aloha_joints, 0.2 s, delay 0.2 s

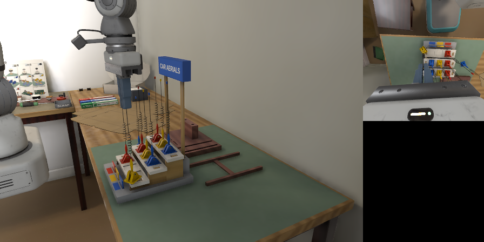R joints 45 6 116 0 58 -46, 355 -292 274, 1 0 -100, -2 100 0, 3. Torso joints 479. Base. Camera 159 -866 431, 50 80 -33, 85 -53 -1
[0.782, 0.109, 2.024, 0.004, 1.004, -0.809, 0.02, 0.479, 0.000, 0.000, 0.000]

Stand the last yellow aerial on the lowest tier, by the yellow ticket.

[0.737, -0.015, 2.152, 0.005, 1.002, -0.459, 0.00, 0.479, 0.000, 0.000, 0.000]
